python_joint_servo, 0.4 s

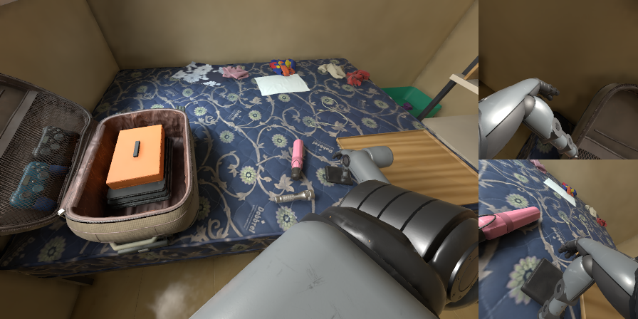R joints -34 33 34 93 39 -46 12, 231 -711 66, 0 0 -100, 71 -71 0, 96, tips 17 -18 119, 30 111 120, 6 112 122, -19 112 118. L joints -3 24 8 128 -4 -79 129, 547 434 340, 90 -15 -41, 3 -91 41, 96, tips 17 13 122, 29 -106 123, 6 -107 125, -18 -107 121. Torso joints 472. Base. Head -38 50. Camera 111 -48 722, 51 -40 -76, -62 -79 0
right.servo_j([-0.601, 0.573, 0.595, 1.629, 0.676, -0.807, 0.211])
right.gripper.move(0.096)
right.move_thumb(0.017, -0.018, 0.119)
right.move_index(0.030, 0.111, 0.120)
right.move_middle(0.006, 0.112, 0.122)
right.move_ring(-0.019, 0.112, 0.118)
left.servo_j([-0.046, 0.412, 0.132, 2.226, -0.070, -1.387, 2.248])
left.gripper.move(0.096)
left.move_thumb(0.017, 0.013, 0.122)
left.move_index(0.029, -0.106, 0.123)
left.move_middle(0.006, -0.107, 0.125)
left.move_ring(-0.018, -0.107, 0.121)
torso.move(0.472)
base.move(0.000, 0.000, 0.000)
head.move(-0.664, 0.871)

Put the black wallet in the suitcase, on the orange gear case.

right.move_index(0.030, 0.111, 0.121)
right.move_middle(0.006, 0.111, 0.122)
right.move_ring(-0.019, 0.113, 0.118)
left.servo_j([-0.042, 0.440, 0.197, 2.150, -0.028, -1.313, 2.213])
head.move(-0.663, 0.871)
